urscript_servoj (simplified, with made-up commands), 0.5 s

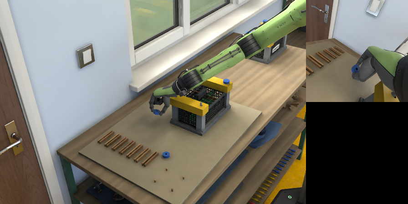R joints 8 46 59 -46 82, 459 -664 115, 24 -16 -96, 23 -95 22, 13, tips 15 28 124, 15 67 125, 7 45 63, -10 43 56. Torso joints 888. Base. Camera 1449 209 1037, -62 -56 -55, -64 77 -6
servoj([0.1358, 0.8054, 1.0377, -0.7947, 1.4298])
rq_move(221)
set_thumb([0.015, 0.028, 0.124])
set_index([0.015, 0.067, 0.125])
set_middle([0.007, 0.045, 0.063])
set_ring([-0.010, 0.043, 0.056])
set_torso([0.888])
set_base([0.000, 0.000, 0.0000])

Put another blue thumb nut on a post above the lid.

servoj([-0.3086, 1.0986, 1.1393, -0.2670, 1.5831])
rq_move(255)
set_thumb([0.016, 0.038, 0.121])
set_index([0.016, 0.056, 0.122])
set_base([0.000, 0.000, -0.0001])
